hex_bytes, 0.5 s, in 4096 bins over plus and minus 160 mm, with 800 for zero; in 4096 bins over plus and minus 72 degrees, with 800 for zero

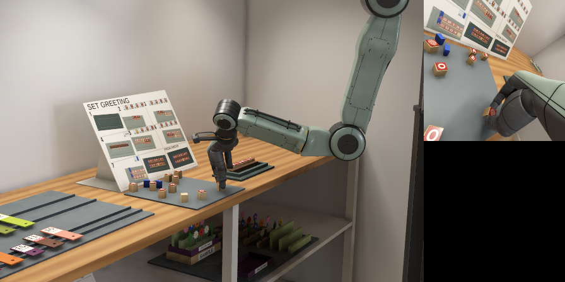R 34 532 1968, 13 99 4, -20 -1 98, 7, tips 20 36 149, 21 72 150, 8 52 88, -13 49 78. Base. Camera 1419, 0 20 98, 100 -1 0

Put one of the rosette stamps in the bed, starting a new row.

7B281B6577FB8027E3FFF7F88188048047FD80C80180A7BC80080E7CA800800800
